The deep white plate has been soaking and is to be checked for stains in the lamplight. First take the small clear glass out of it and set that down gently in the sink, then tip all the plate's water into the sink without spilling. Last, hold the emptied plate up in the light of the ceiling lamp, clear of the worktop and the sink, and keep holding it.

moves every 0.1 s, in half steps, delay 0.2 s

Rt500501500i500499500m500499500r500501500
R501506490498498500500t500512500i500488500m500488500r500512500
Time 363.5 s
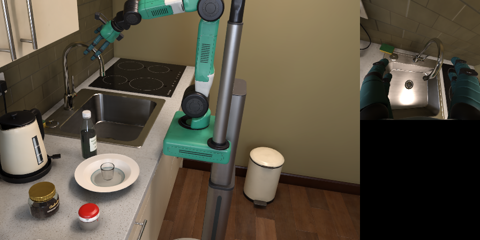C528 R415599605431563535511462592126t518426647i518574647m482574647r482426647e533547574

R503516476494496497500
R506530454489494495500t500511499i500489499m500489499r500511499
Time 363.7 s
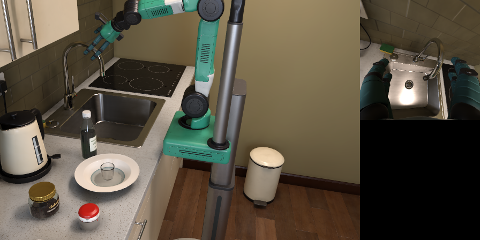C528 R415599605431564535511462592126t518427647i518573647m482573647r482427647e533547574

R510544435483492492500t500507499i500490499m500490499r500510499
R516554417479490489500t500506500i500489500m500489500r500511500
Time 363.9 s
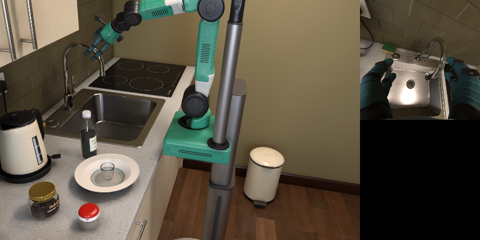C528 R416601602431565533510464593109t518437647i518563647m482563647r482437647e533547574

R524560408479488489500t500505500i500488500m500488500r500512500
R530560405477488487500t500506500i500488500m500488500r500512500
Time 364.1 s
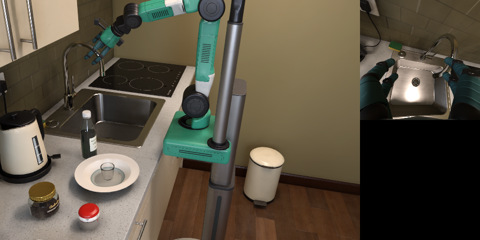C528 R417606595432569527506469595100t518441646i518557646m482557646r482443646e533547574

R534560405477488487500t500507500i500495500m500495500r500505500
R538560406478488485500t500508500i500496500m500496500r500504500
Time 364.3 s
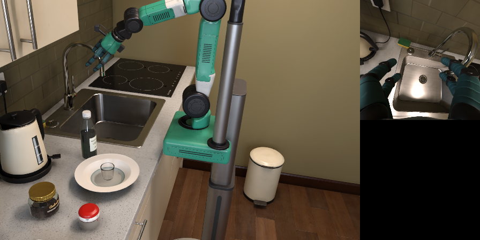C528 R419612586434573519501475597090t518444647i518550647m482550647r482450647e534547575

R540560408478488483500t500508500i500498500m500498500r500502500
R544560409480488483500t500504500i500486499m500486499r500514499
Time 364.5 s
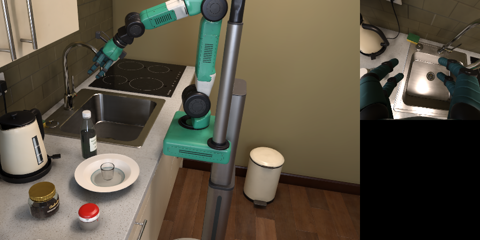C528 R423618577437577512497483598081t518449646i518546647m482546647r482454647e535547575

R546560409480488483500t500502500i500499500m500499500r500501500
R550560409482486484500t500503500i500494500m500494500r500506500
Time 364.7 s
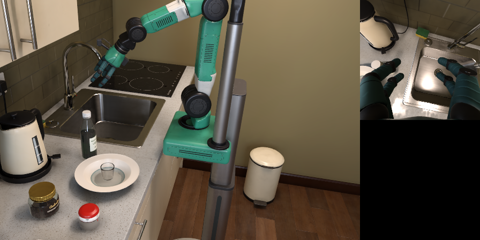C528 R427623568441580504492490599075t518454646i518545647m482545647r482455647e535547576

R549558411484484484500t500502500i500506500m500506500r500494500
R549560411488482484500i500504500m500504500r500496500
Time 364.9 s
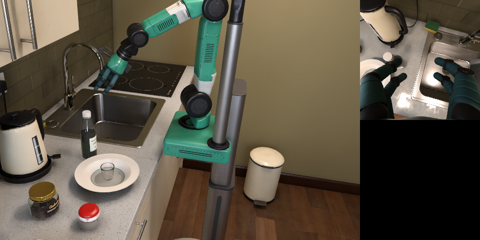C528 R432629559445583497488496599069t518454647i518539646m482539646r482461646e534547576

R550562409490482485500
R550562409492480487500
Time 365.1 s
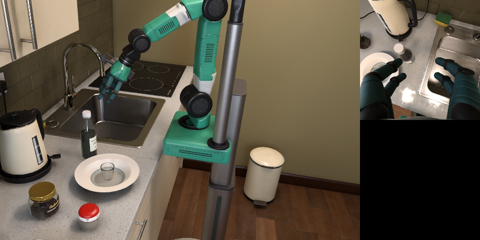C528 R437635550450586490483501599068t518456646i518541646m482541646r482459646e533547577

R550562409493476489500
R547562411495472491500
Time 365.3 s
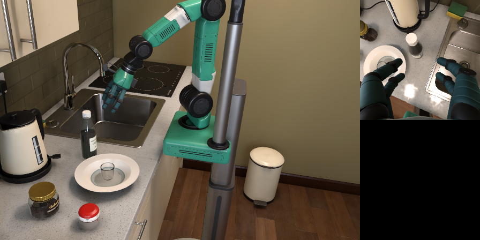C528 R442641542454588485477505597071t518456646i518544646m482544646r482456646e531547576

R542564408499466494500
R534564407502460500500
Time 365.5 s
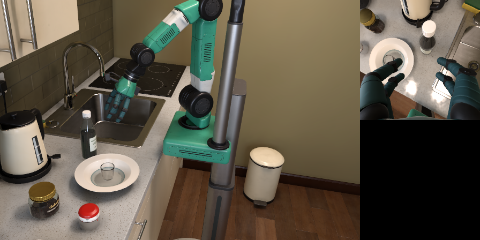C528 R447647533459589480470507595072t518456647i518544646m482544646r482456646e528547575

R524562406503454506500
R517552413503456510500
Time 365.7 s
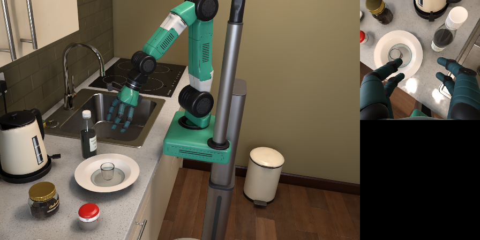C528 R451653524463590476459508591072t518456646i518544646m482544646r482456646e523547572

R513544427503462510500
R513532445503470508500
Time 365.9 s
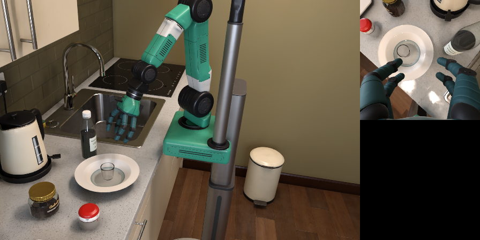C528 R453659516464589472446505584072t518456647i518544646m482544646r482456646e517548567

R511522461501478506500
R509512477500488504500
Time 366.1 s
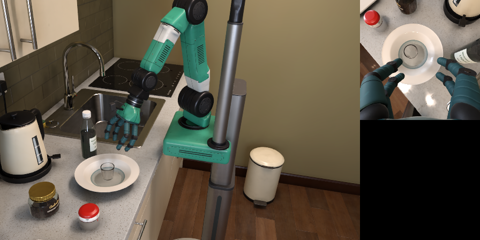C528 R454663509465588468436502577072t518456647i518544646m482544646r482456646e513549562

R506508487500494502500
hold
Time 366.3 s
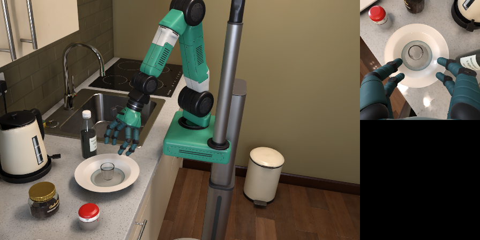C528 R455664506465588467431500573072t518456646i518544646m482544646r482456646e511550559

hold
hold
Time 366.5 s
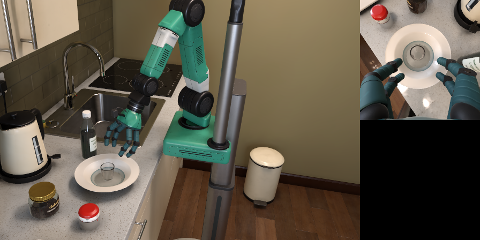C528 R455665505465587466430500572072t518456646i518544646m482544646r482456646e510550558

R500502498t500501500i500499500m500499500r500501500
R495516493t500503500i500496500m500496500r500504500
R492534487t500507500i500490500m500490500r500510500
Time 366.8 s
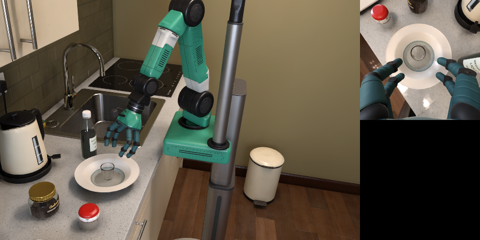C528 R455665505465587466430500572072t518456646i518544646m482544646r482456646e510550558

R486554482500498500500t500502500i500497500m500497500r500503500
R484564480t500506499i500492499m500492499r500508499
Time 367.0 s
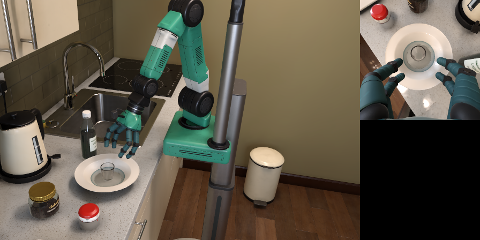C528 R455667504465587466430500572068t518458647i518542646m482542646r482458646e509551557

R484562480t500499500i500502500m500502500r500498500
R486554482
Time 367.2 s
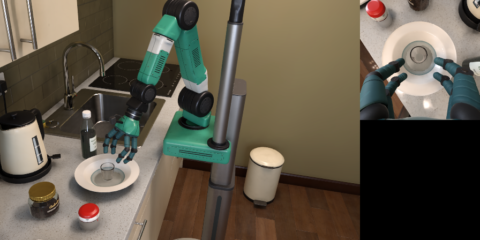C528 R453672502466588466430500571061t518461647i518538646m482538646r482462647e505552553

R488542486
R489534489
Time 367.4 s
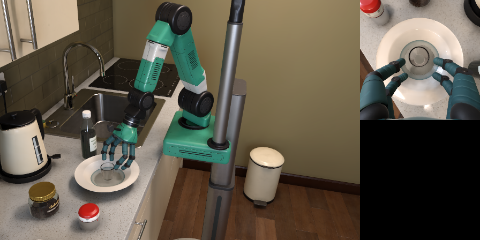C528 R452678500466588466430500571059t518462646i518537646m482537646r482463646e499556547

R493520493i500501500m500501500r500499500
hold
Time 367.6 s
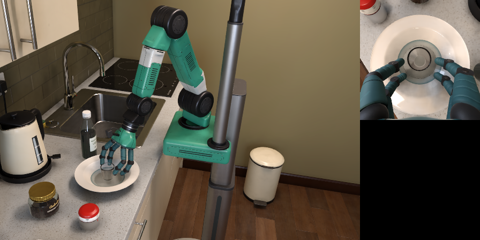C528 R451682499466588466430500571063t518460647i518539646m482539646r482461646e495558543

hold
R500500500t500506500i500494500m500494500r500506500
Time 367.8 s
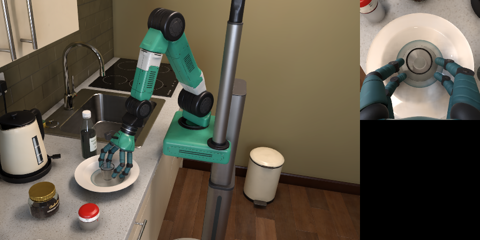C528 R450684498466587466430500571063t518460647i518539646m482539646r482461646e493560541

Rt500512500i500488500m500488500r500512500
Rt500512500i500488500m500488500r500512500
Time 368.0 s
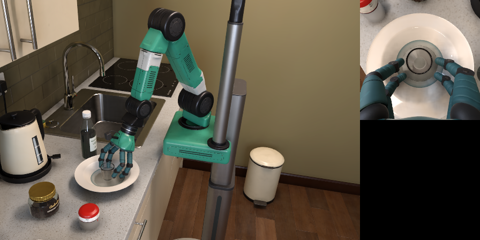C528 R450684498466587466430500571063t518460647i518539646m482539646r482461646e493560541

Rt500512500i500488500m500488500r500512500
Rt500502499i500496499m500496499r500504499
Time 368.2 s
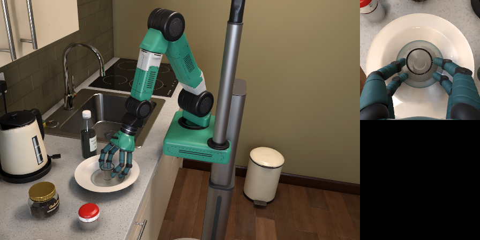C528 R450684498466587466430500571049t518468647i518533647m482533647r482467647e493560541

Rt500504498i500492498m500494498r500506498
Rt500507497i500487496m500491497r500509497
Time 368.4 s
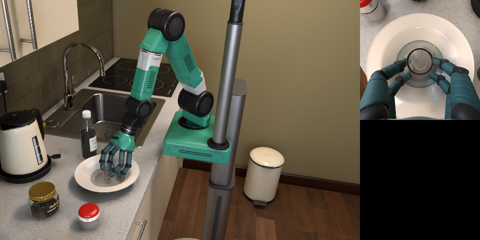C528 R450684498466587466430500571041t518472647i518529647m482526647r482474647e493560541

Ri500488497
Rt500511498i500486497m500492498r500508498
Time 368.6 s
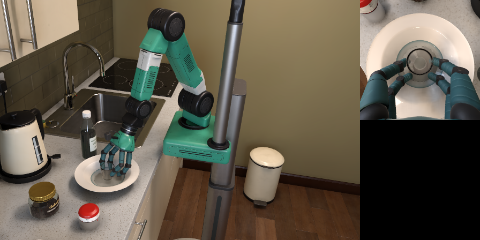C528 R450684498466587466430500571041t518471646i518528646m482524645r482476645e493560541

Rm500495499r500505499
Rt500511498i500486497
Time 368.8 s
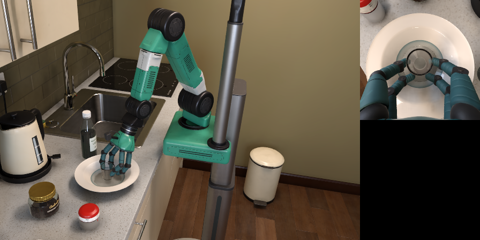C528 R450684498466587466430500571040t518472646i518528646m482518644r482482644e493560541

hold
R500488500
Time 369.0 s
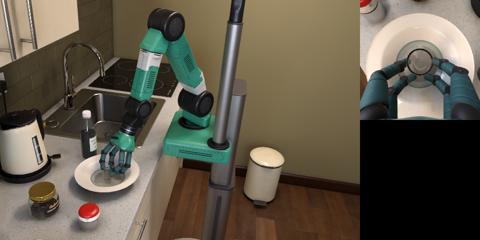C528 R450684498466587466430500571040t518473646i518528646m482515643r482485643e493560541

R498470500
R498446498
R498428500
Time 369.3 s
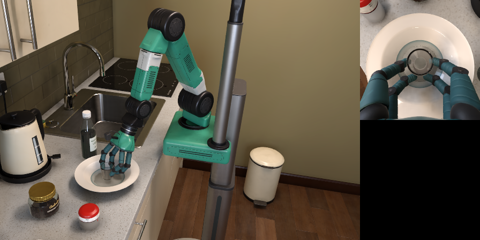C528 R450684498466588466430500571040t518473646i518528646m482514643r482486643e493560541

R500424500t500511497i500484496m500498500r500502500
R502438502
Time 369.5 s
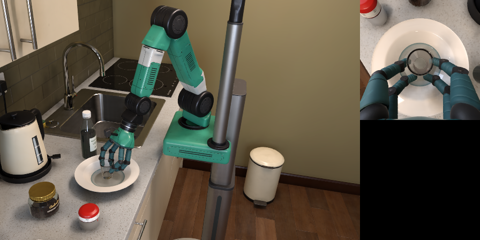C528 R450679498466587466430500571038t518473646i518528646m482514643r482486643e496557544

R502460502
hold
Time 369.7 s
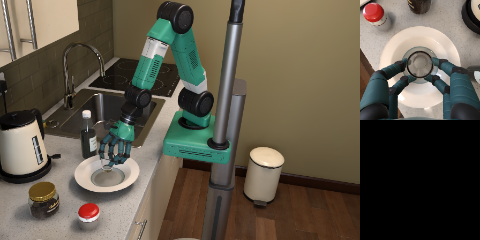C528 R450672498465587466430500571038t518473646i518527646m482514643r482486643e501554549

hold
hold
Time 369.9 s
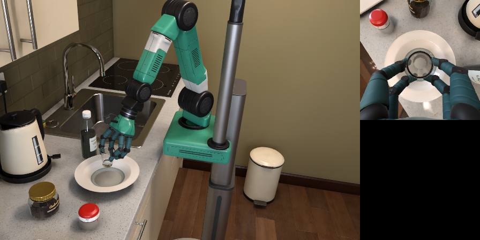C528 R450667498466587466430500571038t518474646i518527646m482513643r482487643e504553552

hold
hold
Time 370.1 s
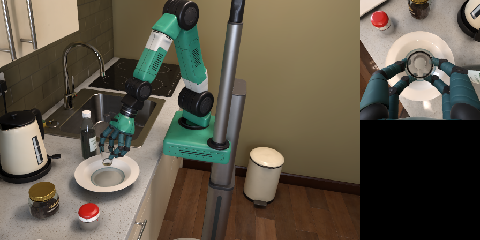C528 R450667498466587466430500571038t518474646i518527646m482512643r482488643e505552553

R498488514500502500500
R498472532500506500500
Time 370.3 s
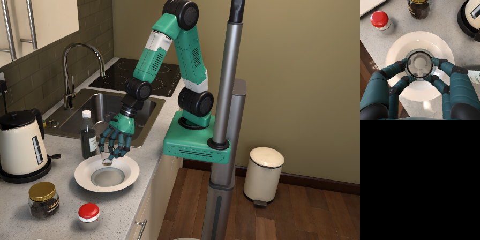C528 R450667498466587466430500571038t518474646i518527646m482512643r482488643e505552553

R497452556500512500500
R501440575500516500500
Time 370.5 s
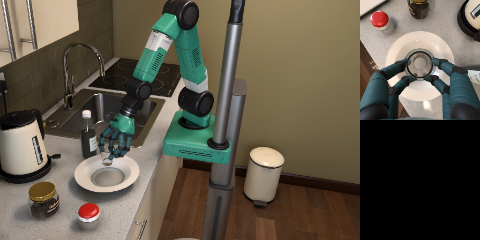C528 R450666499466588466430500571038t518474646i518527646m482512643r482488643e505552553

R503434589500520500500
R508432598500522500500
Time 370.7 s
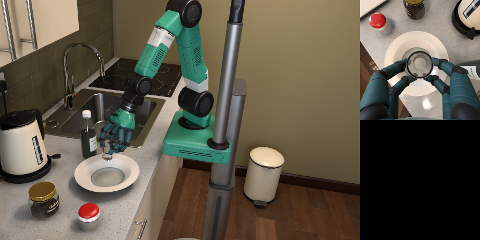C528 R449662504464587467432500574038t518474646i518527646m482512643r482488643e509550558

R509438606500524500500
R506448612502528500500
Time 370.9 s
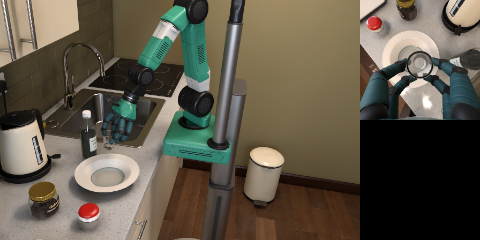C528 R450656512462587469437500578038t518474646i518527646m482512643r482488643e515548565

R496464614502534500500
R483478617502538500500
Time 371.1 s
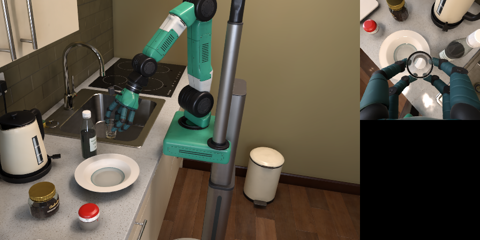C528 R450649522460587472443501582038t518474646i518527646m482512643r482488643e524547573

R475492618502540500500
R471500621502542500500
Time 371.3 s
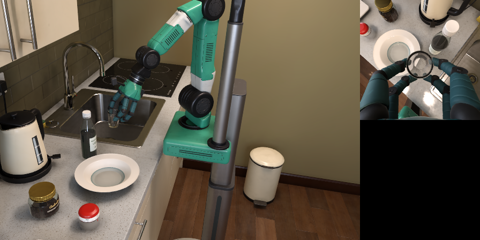C528 R450645533457587476452501588038t518474646i518527646m482512643r482488643e531547577

R469508619502542500500
R469512621502542500500
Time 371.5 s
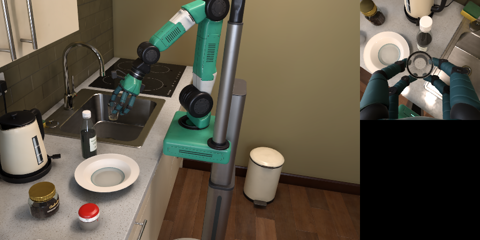C528 R448644544455587482464501593038t518474646i518527646m482512643r482488643e535548578

R471518621502542500500
R475522622502542500500
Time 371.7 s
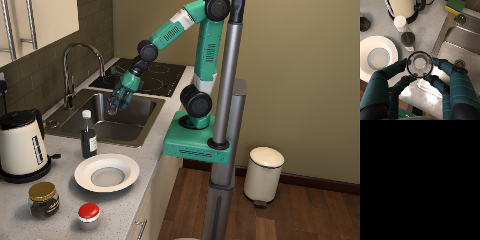C528 R445645555453587488477501597038t518474646i518527646m482512643r482488643e536548577

R481526621502542500500
R485528621502542500500
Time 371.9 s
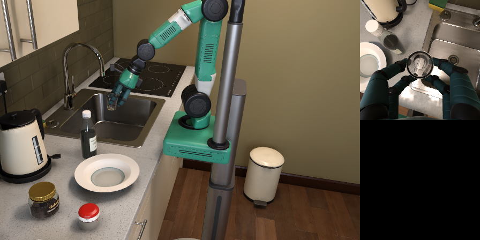C528 R442646567452587495490501600038t518474646i518527646m482512643r482488643e534547575

R491530622502540500500
R495532620502538500500
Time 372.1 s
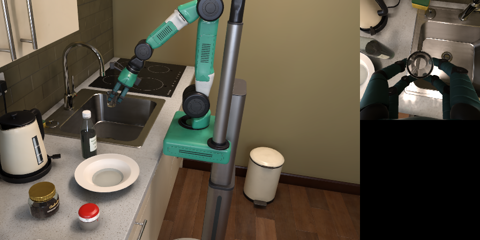C528 R440649578451587501504501600038t518474646i518527646m482512643r482488643e530547575

R499536621502536500500
R503540621502536500500
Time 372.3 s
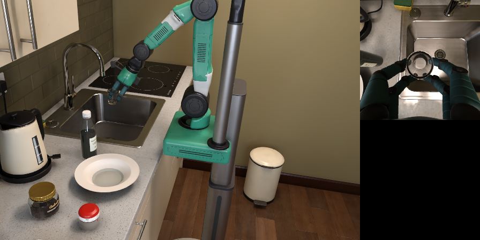C528 R439651590452587508517501599038t518474646i518527646m482512643r482488643e526547575

R505546620502534500500
R508552616502532500500
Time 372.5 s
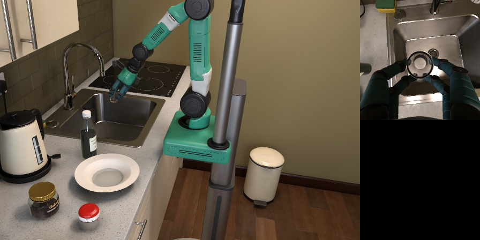C528 R439654601453587513529501596038t518474646i518527646m482512643r482488643e521547577

R506558610500528500500
R505564601500526500500
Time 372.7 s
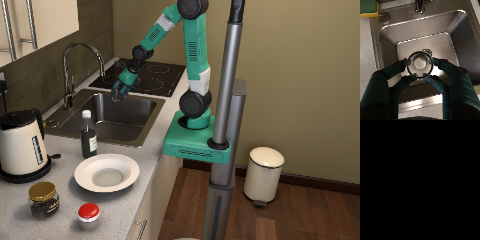C528 R439659612455587519539500592038t518474646i518527646m482512643r482488643e514548580

R502574597500522500500
R499584591502518500500
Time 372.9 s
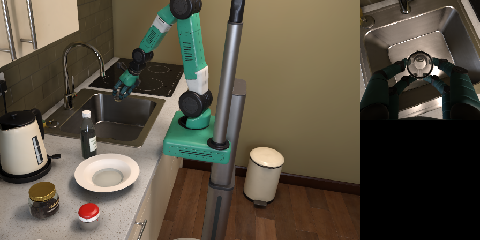C528 R440664622457587523548500588038t518474646i518527646m482512643r482488643e508550585

R490596579502514500500
R484606566502512500500
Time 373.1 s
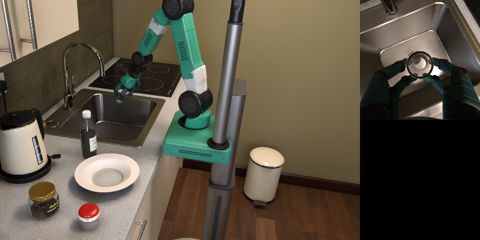C528 R440671631459588526555501584038t518474646i518527646m482512643r482488643e500553592

R482614550500508500500
R485618540500506500500
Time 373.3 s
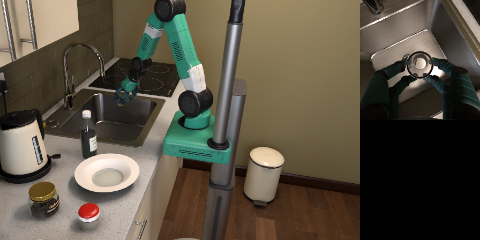C528 R439679639461587528559500581038t518474646i518527646m482512643r482488643e492557601

R490620533502504500500
R495618528502504500500
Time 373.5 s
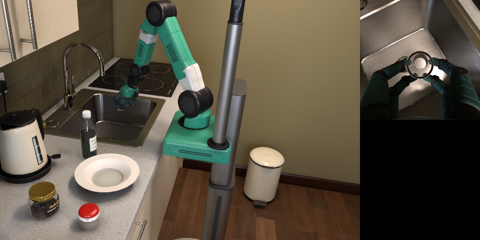C528 R437690644462588529561500579038t518474646i518527646m482512643r482488643e483564609

R498608518502504500500
R503590510
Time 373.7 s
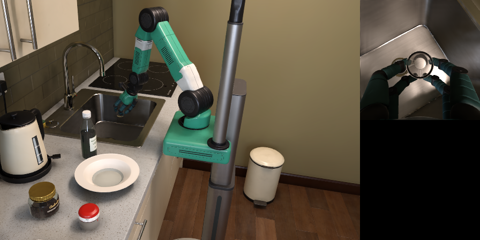C528 R436701648462588530563500578038t518474646i518527646m482512643r482488643e475573617

R503574504
R502562502
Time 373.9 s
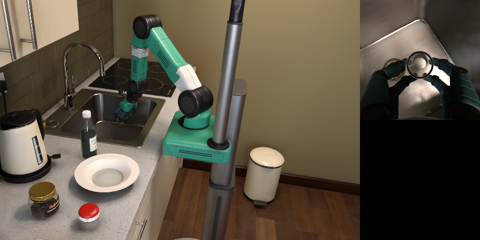C528 R436712650463588531563500577038t518474646i518527646m482512643r482488643e469583623

R500548500
R500534500
